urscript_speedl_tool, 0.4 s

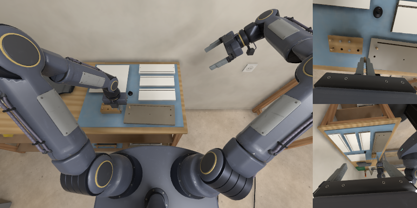R 252 433 500, -71 71 0, 0 0 -100, 110. L -204 656 354, 0 100 0, 100 0 0, 6. Base. Head 0 60. Camera 747, 0 87 50, 100 0 0

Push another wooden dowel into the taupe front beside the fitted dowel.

speedl(in_tool([0.001, 0.000, -0.001, 0.00, 0.00, 0.00]), a=5) # right
rq_move(0) # right
speedl(in_tool([-0.018, 0.085, 0.038, 0.00, 0.00, 0.00]), a=5) # left
rq_move(255) # left
set_base([0.000, 0.000, 0.000])
set_head([0.00, 0.00])
